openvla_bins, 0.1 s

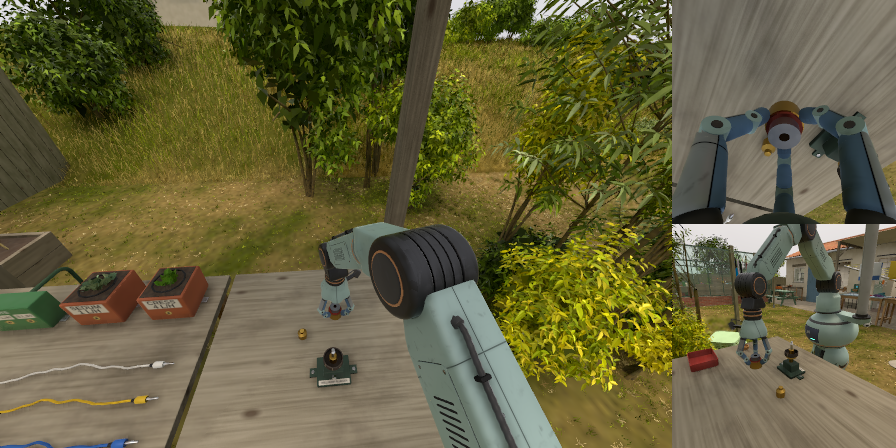R -3 284 770, 0 81 58, 13 58 -81, 39, tips 0 -27 146, 24 14 146, -24 14 146. Base. Camera 1576, 0 -81 -59

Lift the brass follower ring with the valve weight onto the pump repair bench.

128 137 134 128 128 128 42 128 128 128 128 128 128 128 128 128 128 128 128
